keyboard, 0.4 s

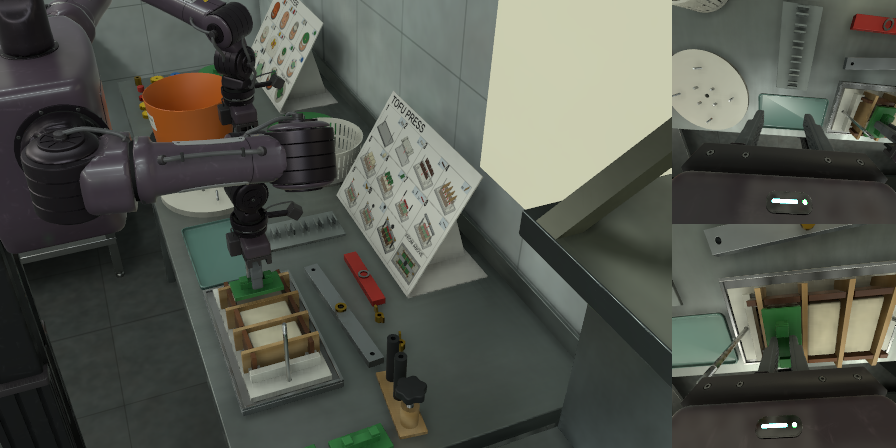R -174 904 1088, 0 100 0, 34 0 -94, 15. L -213 778 1371, 0 100 0, 35 0 -94, 56. Base. Camera 1008, -1 58 81, 100 2 0

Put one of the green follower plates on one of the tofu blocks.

R> d1 f1 s2 x8
